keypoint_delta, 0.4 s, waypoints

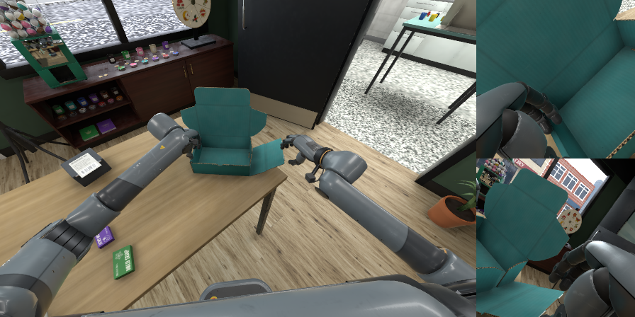R 187 496 433, -26 89 39, -32 -46 83, 44, tips 17 17 123, 26 77 124, 6 77 125, -15 77 121. L -185 544 491, -2 100 -5, -21 -5 -98, 43, tips 17 -16 123, 26 -77 124, 6 -73 124, -15 -78 121. Base. Head -6 50. Camera 642, 0 77 64, 100 0 0

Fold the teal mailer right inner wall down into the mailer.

R537527504521505496510505502t500500500i500500500m500500500r500500500 L498513500500497495498501486t500500500i500500500m500500501r500499500 B500500500
